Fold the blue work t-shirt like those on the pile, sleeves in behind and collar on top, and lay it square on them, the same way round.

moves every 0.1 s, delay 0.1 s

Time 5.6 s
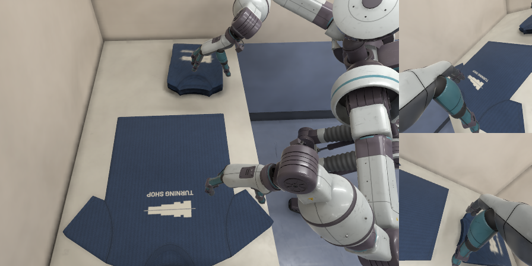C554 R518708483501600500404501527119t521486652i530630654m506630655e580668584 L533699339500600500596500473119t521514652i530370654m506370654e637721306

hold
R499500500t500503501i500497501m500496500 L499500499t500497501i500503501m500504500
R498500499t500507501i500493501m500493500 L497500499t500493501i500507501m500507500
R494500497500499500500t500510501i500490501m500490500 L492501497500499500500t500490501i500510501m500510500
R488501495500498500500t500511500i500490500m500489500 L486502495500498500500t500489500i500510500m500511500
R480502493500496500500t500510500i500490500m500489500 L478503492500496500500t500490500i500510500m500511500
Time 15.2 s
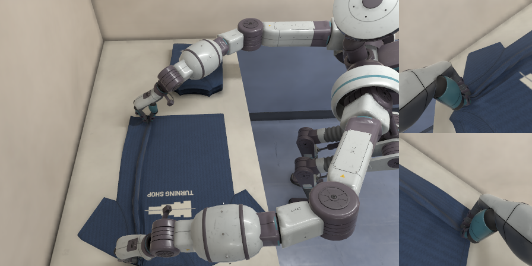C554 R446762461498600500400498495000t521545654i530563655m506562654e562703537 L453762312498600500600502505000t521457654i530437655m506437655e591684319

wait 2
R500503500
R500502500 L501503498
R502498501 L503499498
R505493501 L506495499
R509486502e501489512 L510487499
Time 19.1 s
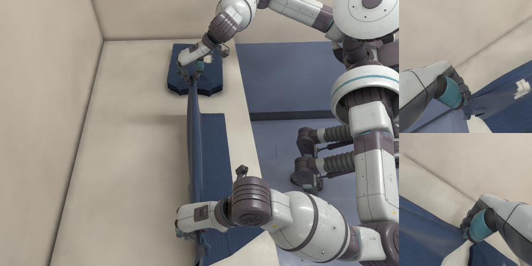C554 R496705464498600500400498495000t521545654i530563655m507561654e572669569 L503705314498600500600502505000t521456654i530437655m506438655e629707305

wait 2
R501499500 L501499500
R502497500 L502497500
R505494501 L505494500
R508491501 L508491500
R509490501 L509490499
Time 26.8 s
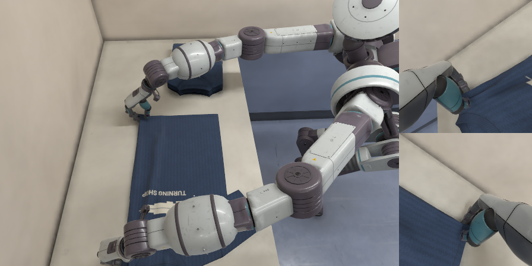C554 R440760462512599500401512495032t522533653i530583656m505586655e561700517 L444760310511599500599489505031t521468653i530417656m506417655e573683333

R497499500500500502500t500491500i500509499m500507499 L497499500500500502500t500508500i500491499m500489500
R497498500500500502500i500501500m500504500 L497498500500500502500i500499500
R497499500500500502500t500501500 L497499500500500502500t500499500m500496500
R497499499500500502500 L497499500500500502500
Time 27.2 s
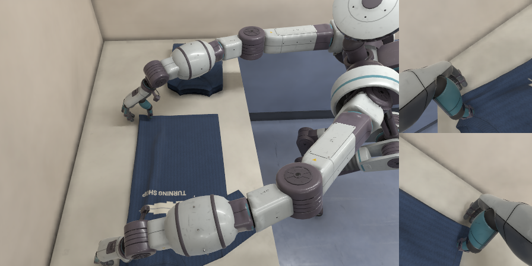C554 R438760462509600500401509495060t521517653i530598655m505598654e561700517 L442759310508600500600492505061t521483654i530402655m506402655e573683332

R497498499500500502500 L497498500500500502500
R497497500500500502500 L497497500500500502500
R497496500500500502500 L497496500500500502500
R497495500500500502500 L498495499500500502500
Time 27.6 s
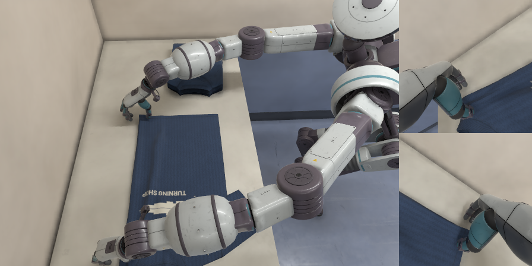C554 R437759462506600501400506495059t521518653i530598655m506598654e561700518 L441759310506600501600494505060t521482654i530402655m506402655e573683332

R497492500500500502500e501493504 L498492499500500502500
R498489500499500502500 L498489500499500502500
R499486501499500502500 L498486501
R500484501500500502500 L499484501500500502500
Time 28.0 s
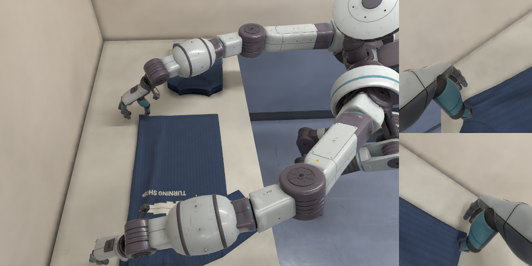C554 R436756462503600500400503495059t521518653i530598655m506598654e561698519 L440756310503600500600497505060t521482654i530402655m506402655e574682331

R500482500500500502500 L500483500500500502500
R501483499500500502500 L501484499500500502500
R501490499 L500489500
hold
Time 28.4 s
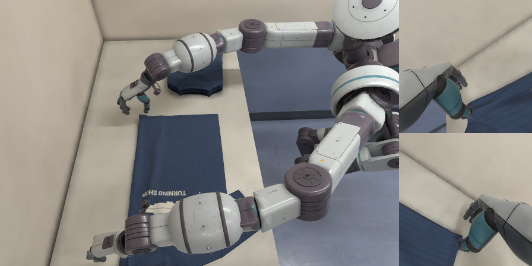C554 R436749462500600500400500495059t521518653i530598655m506598654e561695522 L440748310500600500600500505060t521482654i530402655m506402655e576680330

R499501500
hold
L501500500
R503498500 L503498500
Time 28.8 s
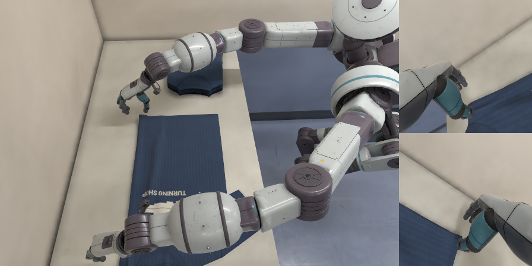C554 R435748462500600500400500495059t521518653i530598655m506598654e561695522 L440748310500600500600500505060t521482654i530402655m506402655e577680330

R507497500 L507497500
R514494500 L515494502
R523491500 L524491503
R532487501e504489541 L533489503
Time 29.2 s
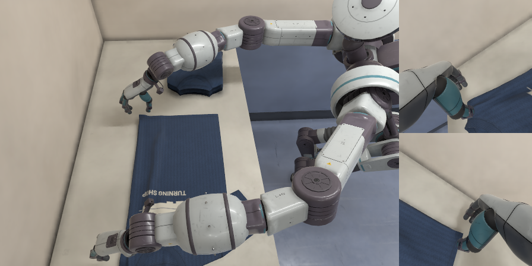C554 R440746462500600500400500495059t521518653i530598655m506598654e561694527 L444746311500600500600500505060t521482654i530402655m506402655e581679327

R538486500e506487542 L539488504
R540488500e507490539 L542490505501500500500
R540493500499500499500e506493534 L542493504501500500500
R540496501 L542496503
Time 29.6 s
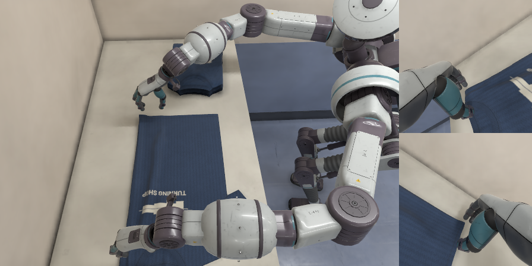C554 R454742462498600500400498495059t521518653i530598655m506598654e563690544 L458741312499600499600501505060t521482654i530402655m506402655e599682315

R540498502500500499500 L542498503
R541500502 L542501503
R541502501e507498524 L542503502
R540505502e507497523 L543505502e537535493
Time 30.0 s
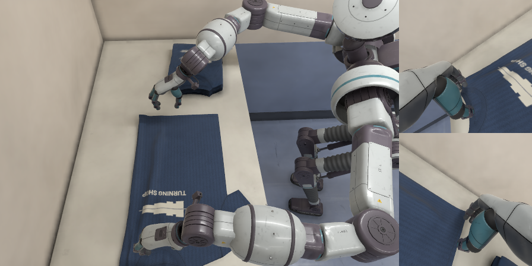C554 R473741462498600500400498496059t521518653i530598655m506598654e566689558 L478740314498600500600502505060t521482654i530402655m506402655e617696307

R540507503e508498522 L543507501500500500500
R540509502500500499500e507503519 L542509501
R540511501e507504518 L541511502
R535513502e506504515 L536513501
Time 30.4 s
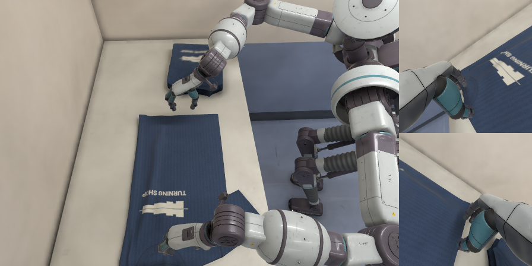C554 R488743463497600500400497496059t521518653i530598655m506598654e569688567 L494743314497600499600503505060t521482654i530402655m506402655e633712305

R528511501e504503510 L529512501
R517508501 L519508500
R509505500 L510504500
L503502500
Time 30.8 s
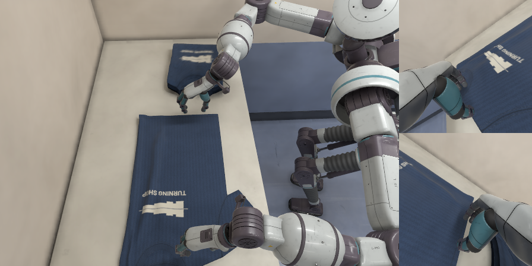C554 R500747464498600500400498496059t521518653i530598655m506598654e571690572 L507747315497600499600503505060t521482654i530402655m506402655e644721305

L501502500
hold
hold
R501501500 L501501500
R501503500 L501503501
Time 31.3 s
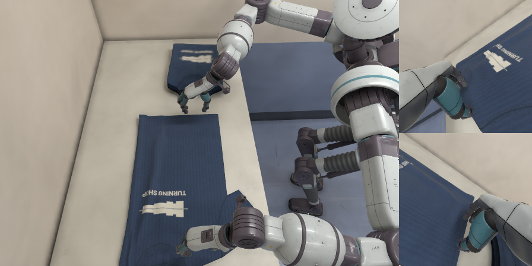C554 R501748464498600500400498496059t521518653i530598655m506598654e571690573 L508748315498600500600502505060t521482654i530402655m506402655e645722305

R502507500 L502507501
R503510500 L503510501
R504513500 L503513501
R503514500 L503513501
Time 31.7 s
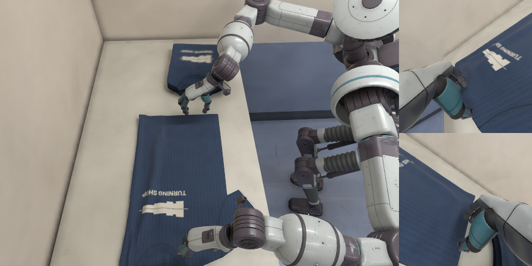C554 R501750464498600500400498496059t521518653i530598655m506598654e571692573 L508750315498600500600502505060t521482654i530402655m506402655e646723305

R502514500 L503513501
R502514500e500505500 L502513501
R501513499e500504500 L501514500
R500513499e500506499 L500514500
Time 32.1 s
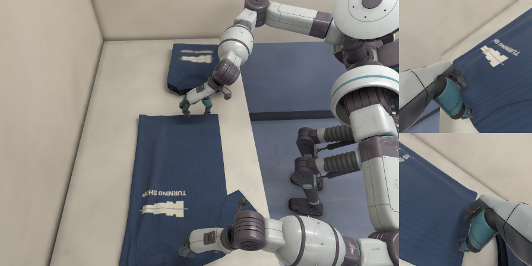C554 R502756464498600500400498496059t521518653i530598655m506598654e571695573 L509755315498600500600502505060t521482654i530402655m506402655e648725306

R500513500e500507499 L500513500
R500512501e501507502 L500511500
R500509500e500505500 L500508500
R500505500 L500504500
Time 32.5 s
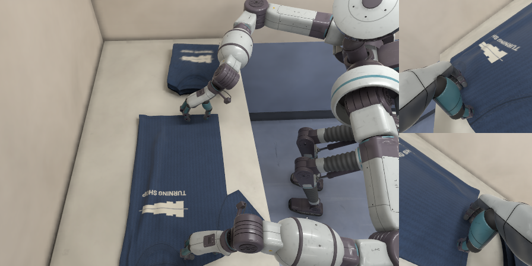C554 R503762464498600500400498496059t521518653i530598655m506598654e572698573 L510762315498600500600502505060t521482654i530402655m506402655e649726306

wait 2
Rt500499500
hold
Rt500501500i500498500m500498500 Lt500498500i500502500m500502500
R498503500t500505500i500495500m500495500 L498504499t500495500i500505500m500505500
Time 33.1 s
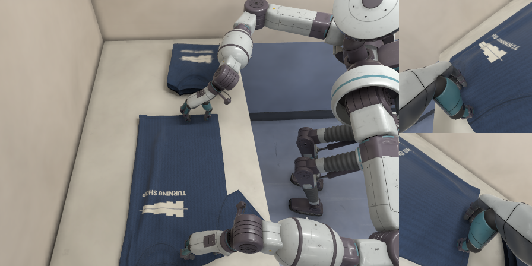C554 R503762464499600500400499496059t521518653i530598655m506598654e571698573 L510762316499600500600501505060t521482654i529402655m506402655e649725306

R497503500i500495500 L497504499
R496504499i500495500m500495500 L496504499i500506500m500505500
R495504499t500504500i500494500m500495500 L496504500t501495500i500506500m500505500
R495503500t500504500m500495500 L496504500i500506500m500505500
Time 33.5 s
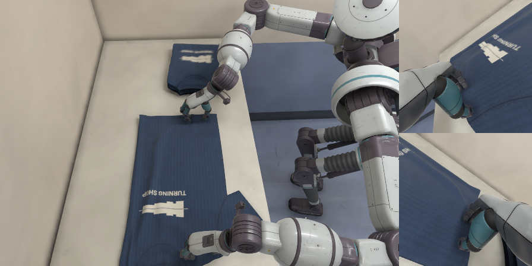C554 R502762464499600500400499496051t521521653i530592655m506592654e571698572 L509762315499600500600501505051t521479654i529408655m506407654e648725306

R496503500t501504500i500494500m500495500 L496504499t501495500i500506500m500505500
R496504499t500505500i500494500m500495500 L496504499t500495500i500506500m500505500
R496504499i500494500m500495500 L496504499t500494500i500506500m500505500
R496504499t500505500i500494500m500495500 L496505500t500494500i500506500m500505500
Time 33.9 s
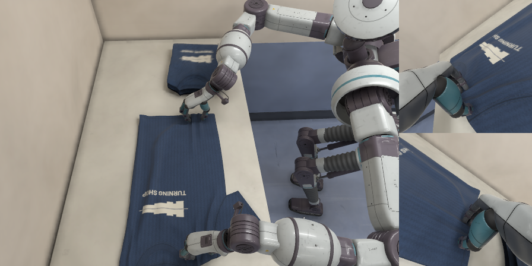C554 R500762464499600500400499496042t521524653i530585655m506586654e571698572 L507762315499600500600501505041t521476654i529415655m506414654e647724306

R496504499t501505500i500494500m500495500 L496505500t500494500i500506500m500505500
R495504499t501506500i500494500m500495500 L496505499t501493500i500507500m500505500
R495504499t501506500i500494500m500495500 L496505499t501493499i500507499m500505500
R496504499t500506500i500493500m500495500 L496505499t501493499i500507499m500505500
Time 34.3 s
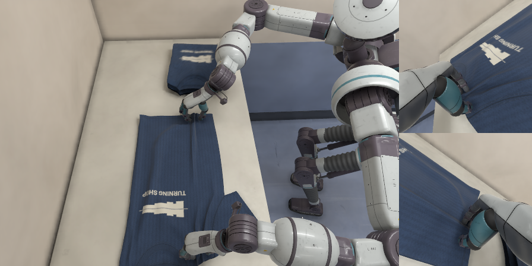C554 R499762464499600500400499496031t521528653i530579655m506580654e571699571 L506762315499600500600502505029t521471654i529422655m506420654e646723305

R496504499t500506500i500494500m500495500 L496505499t500493500i500506500m500505500
R496504499t500506500i500493500m500495500 L496504499t500495500m500505500
R496504500t500506499i500493499m500495500 L496504499t500495500i500505500m500505500
R496504500t500507499i500493499m500495500 L496505499t500494500i500506500m500505500
